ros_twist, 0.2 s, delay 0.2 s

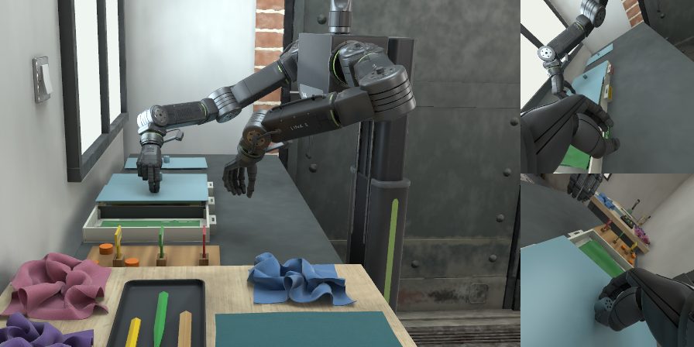R 579 10 69, 0 3 -100, 18 98 3, 14, tips 13 25 104, 20 52 105, 5 52 105, -9 36 47, -19 35 43. L 376 234 112, -8 -3 -100, -32 95 0, 18, tips 13 -24 104, 17 -55 105, 4 -55 105, -11 -55 102, -23 -56 92. Base. Camera 705 1534 501, -26 -93 -25, -96 26 3

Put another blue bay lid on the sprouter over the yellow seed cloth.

right_twist: {linear: {x: -0.001, y: -0.001, z: -0.003}, angular: {x: 0.00, y: 0.00, z: 0.00}}
right_gripper: {position: 0.000}
right_thumb: {thumb_x: 0.000, thumb_y: 0.000, thumb_z: 0.000}
right_index: {index_x: 0.000, index_y: 0.000, index_z: 0.000}
right_middle: {middle_x: 0.000, middle_y: 0.000, middle_z: 0.000}
right_ring: {ring_x: 0.000, ring_y: 0.000, ring_z: 0.000}
right_little: {little_x: 0.000, little_y: 0.000, little_z: 0.000}
left_twist: {linear: {x: 0.000, y: 0.000, z: 0.000}, angular: {x: 0.00, y: 0.00, z: 0.00}}
left_gripper: {position: 0.018}
left_thumb: {thumb_x: 0.000, thumb_y: 0.000, thumb_z: 0.000}
left_index: {index_x: 0.000, index_y: 0.000, index_z: 0.000}
left_middle: {middle_x: 0.000, middle_y: 0.000, middle_z: 0.000}
left_ring: {ring_x: 0.000, ring_y: 0.000, ring_z: 0.000}
left_little: {little_x: 0.000, little_y: 0.000, little_z: 0.000}
cmd_vel: {linear: {x: 0.000, y: 0.000}, angular: {z: 0.00}}
